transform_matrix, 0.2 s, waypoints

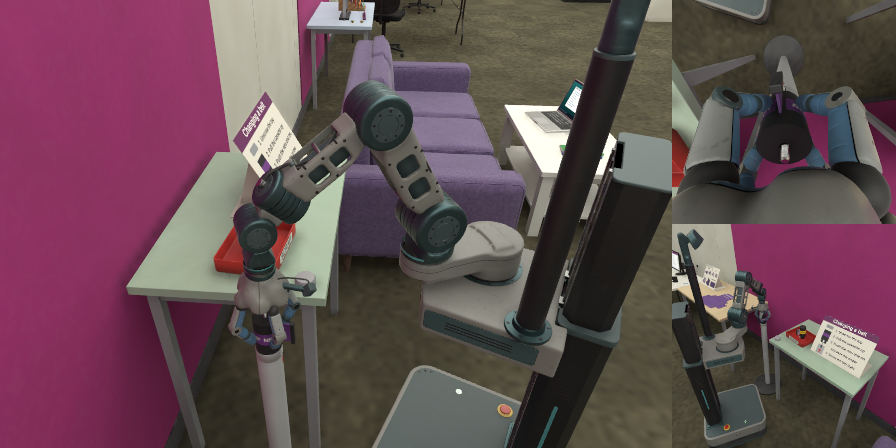R 414 381 87, 0 0 -100, 50 87 0, 48, tips 0 -34 156, 33 0 157, 0 33 156, -33 0 156. Base. Camera -46 927 833, 39 -73 -56, -88 -48 0
matrix: -0.867 0.498 -0.001 0.414 0.498 0.867 0.003 0.381 0.003 0.002 -1.000 0.087; gripper: 0.048; thumb: 0.000 -0.034 0.156; index: 0.033 0.000 0.157; middle: 0.000 0.033 0.156; ring: -0.033 0.000 0.156
base: 0.000 0.000 0.000

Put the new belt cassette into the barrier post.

matrix: -0.867 0.498 -0.002 0.414 0.498 0.867 0.005 0.381 0.004 0.003 -1.000 0.087; gripper: 0.040; thumb: 0.000 -0.033 0.156; index: 0.032 0.000 0.156; middle: 0.000 0.032 0.155; ring: -0.032 0.000 0.155
